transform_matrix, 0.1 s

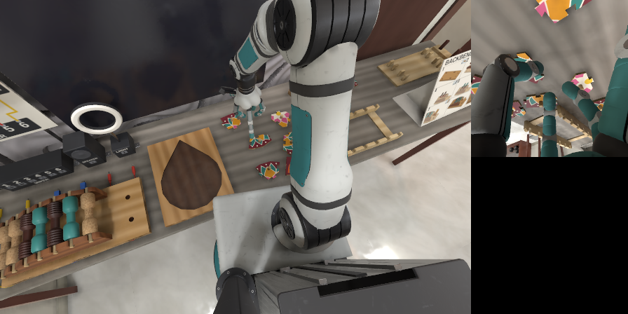R 534 32 134, 3 -15 -99, 20 -97 15, 36, tips 0 -26 147, 113 -37 129, 15 21 147, -15 21 147, -113 -37 129. Base. Camera 3 178 844, 43 -7 -90, -16 -99 0
matrix: 0.980 0.199 0.027 0.534 0.201 -0.969 -0.147 0.032 -0.003 0.149 -0.989 0.134; gripper: 0.036; thumb: 0.000 -0.026 0.147; index: 0.113 -0.037 0.129; middle: 0.015 0.021 0.147; ring: -0.015 0.021 0.147; little: -0.113 -0.037 0.129
base: 0.000 0.000 0.000

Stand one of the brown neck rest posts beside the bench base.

matrix: 0.980 0.199 0.027 0.533 0.201 -0.969 -0.147 0.033 -0.003 0.150 -0.989 0.134; index: 0.113 -0.037 0.128; little: -0.112 -0.037 0.129
base: 0.013 -0.060 0.000
